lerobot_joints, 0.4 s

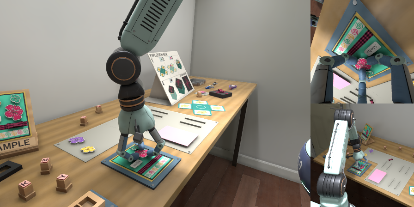R joints -15 44 98 -16 40 25, 459 98 13, -9 -17 -98, 99 5 -10, 25, tips 0 -21 132, 18 10 132, -18 11 132. Torso joints 286. Base. Camera 247 502 308, 38 -87 -31, -91 -41 2
{"j1.pos": -15.5, "j2.pos": 43.9, "j3.pos": 98.3, "j4.pos": -15.9, "j5.pos": 39.8, "j6.pos": 25.4, "grip.pos": 18, "thumb_x.pos": 0.0, "thumb_y.pos": -21.0, "thumb_z.pos": 132.2, "index_x.pos": 17.8, "index_y.pos": 10.0, "index_z.pos": 131.8, "middle_x.pos": -17.8, "middle_y.pos": 10.6, "middle_z.pos": 131.6, "t1.pos": 285.5, "forward.pos": 0.0, "left.pos": 0.0, "turn_left.pos": 0.0}

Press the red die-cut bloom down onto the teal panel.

{"j1.pos": -15.6, "j2.pos": 44.2, "j3.pos": 98.0, "j4.pos": -15.8, "j5.pos": 39.8, "j6.pos": 25.4, "grip.pos": 16, "thumb_x.pos": 0.0, "thumb_y.pos": -20.3, "thumb_z.pos": 132.2, "index_x.pos": 16.3, "index_y.pos": 9.1, "index_z.pos": 131.8, "middle_x.pos": -16.4, "middle_y.pos": 10.0, "middle_z.pos": 131.6, "t1.pos": 285.5, "forward.pos": -0.1, "left.pos": 0.0, "turn_left.pos": 0.0}
